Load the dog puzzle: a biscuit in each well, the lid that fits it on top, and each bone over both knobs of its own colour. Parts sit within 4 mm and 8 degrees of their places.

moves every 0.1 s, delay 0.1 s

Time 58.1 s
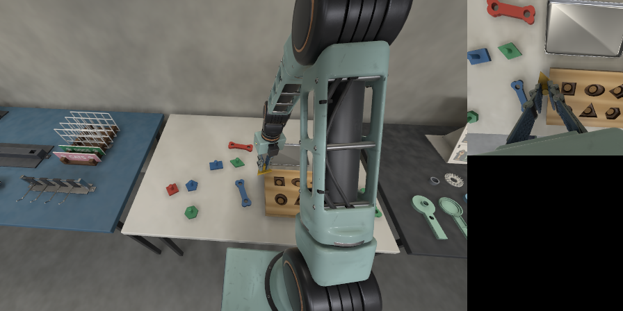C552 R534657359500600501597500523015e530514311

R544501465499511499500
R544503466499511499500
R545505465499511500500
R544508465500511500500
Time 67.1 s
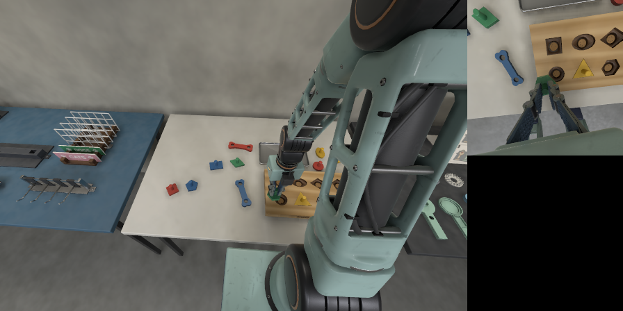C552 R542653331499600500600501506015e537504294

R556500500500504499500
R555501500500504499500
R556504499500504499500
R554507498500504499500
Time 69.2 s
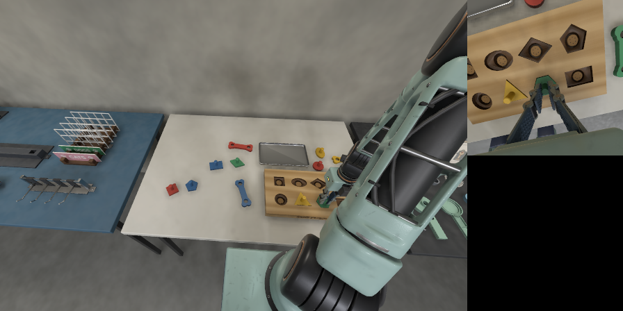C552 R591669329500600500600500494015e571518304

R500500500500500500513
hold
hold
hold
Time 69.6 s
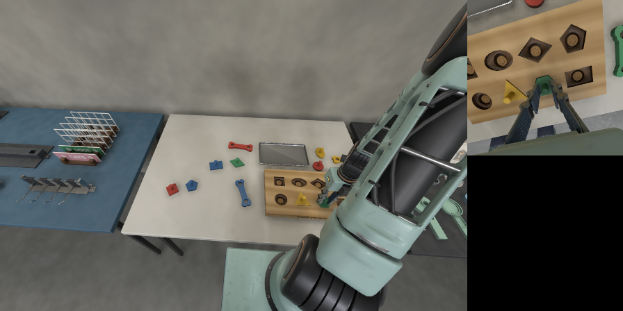C552 R591669329500600500600500494028e571518304

hold
hold
R500487500
R499472500
R497458500
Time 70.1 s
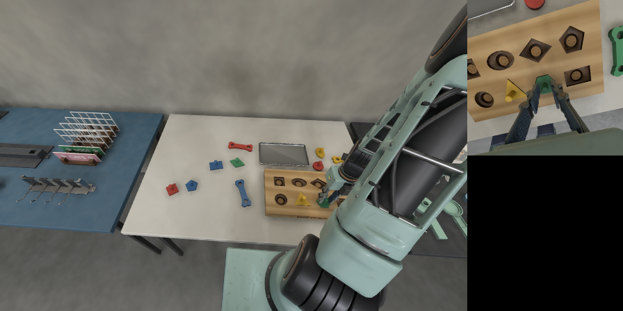C552 R591664329500600500600500494028e568514300

R492453502500500500524
R474463505500499500500
R455480507499498501500
R445492509499497501500
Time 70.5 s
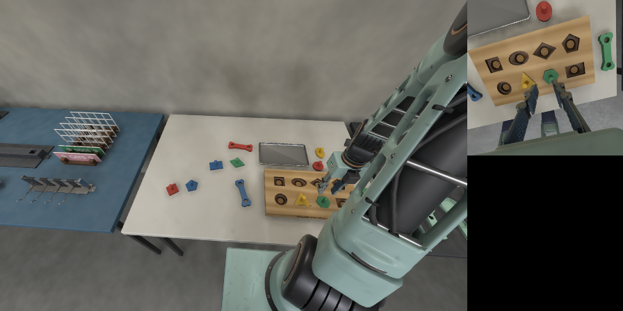C552 R583649331501600500600500495043e558506292

R443496509500496500500
R442498509500497500500
R444500509500497501500
R444502509500497501500
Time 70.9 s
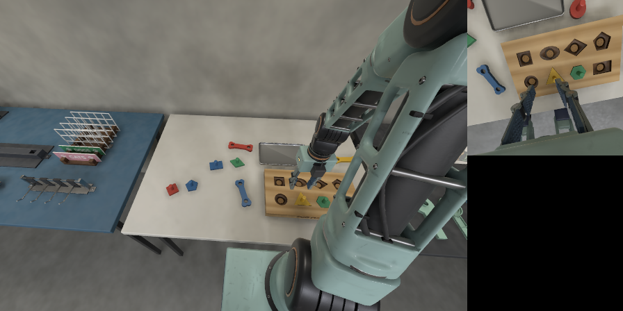C552 R556647335501600500600499500052e544502291

R443502510500497501500
R444503509500497501500
R444504509500497501500
R443504509500497501500
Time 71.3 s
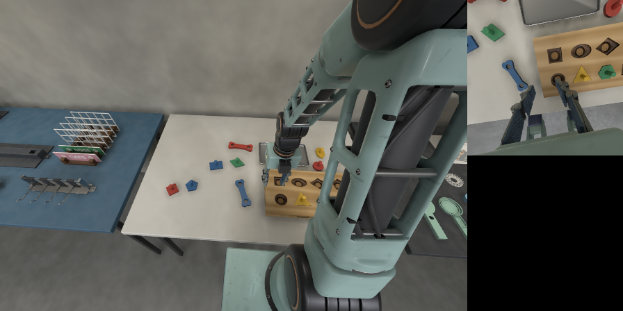C552 R534648338501600500600499504052e537503293

R445504509500497501500
R444505510500497501500
R444506510500497501500
R445507509501497501500
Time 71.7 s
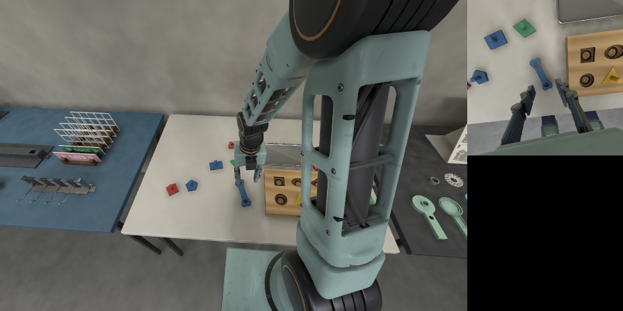C552 R507651343501600499600499509052e523507299

R444508509501497501500
R444508509500497501500
R444509509500497501500
R445510509501497501500
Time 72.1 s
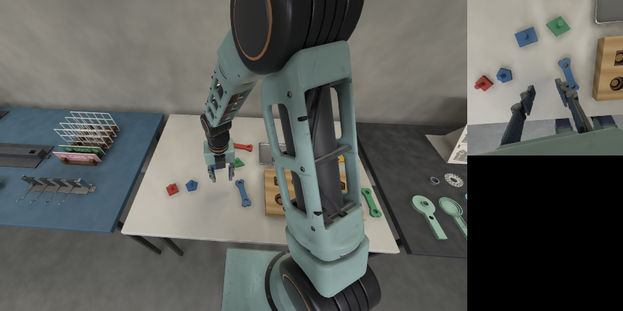C552 R485654346501600499599499513052e513511302

R446511509501497501500
R447514509500497501500
R450516508500497500500
R461518507501497501500
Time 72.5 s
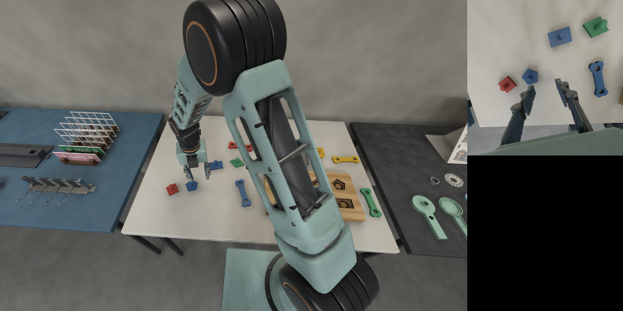C552 R460660350501600499598499518052e497523308

R474517504501498501500
R489510502
hold
hold
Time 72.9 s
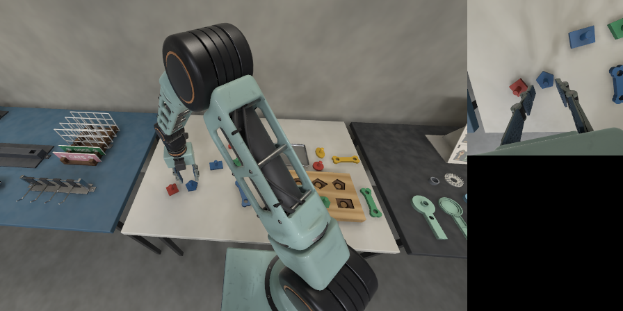C552 R453665351501600500598499519052e492528310

hold
R501514500500500500476
R502526500
R502527500
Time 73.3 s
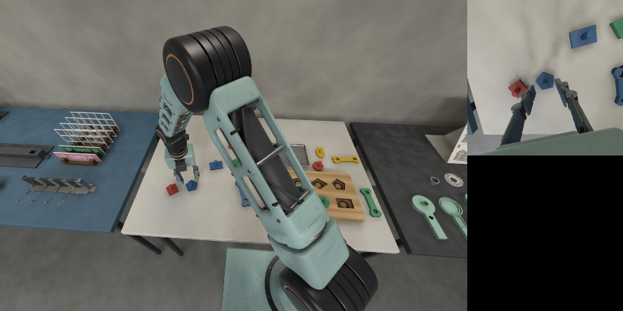C552 R453670351501600500598500519042e490531312

R501518500
R500509500
R500503500
hold
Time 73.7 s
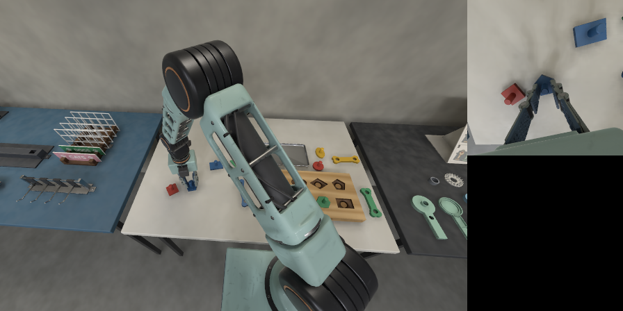C552 R453675352500600500598500519028e489535314

R500499500500500500484
hold
R500500500
hold
hold
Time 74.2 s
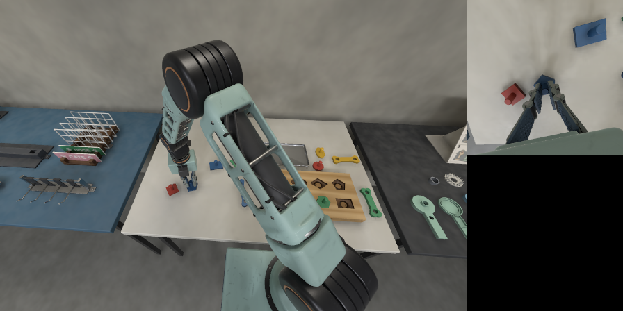C552 R453675352500600500598500519016e489535314

hold
R504492500
R511483499
R527480499500502501500
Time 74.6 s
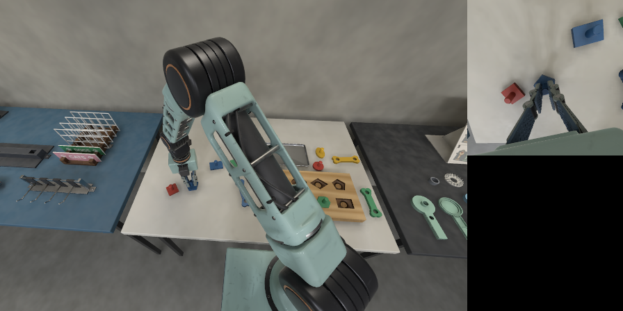C552 R455672351500600500598500519015e491532313

R543482500
R552485500500502500500
R553488499500503499500
R555491499499503499500
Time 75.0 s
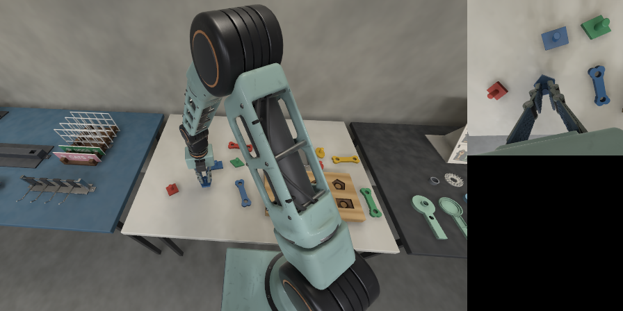C552 R476665351500600501599500516015e504522311

R555492500499503500500
R554493500
R554494499500502499500
R555495498500503499500
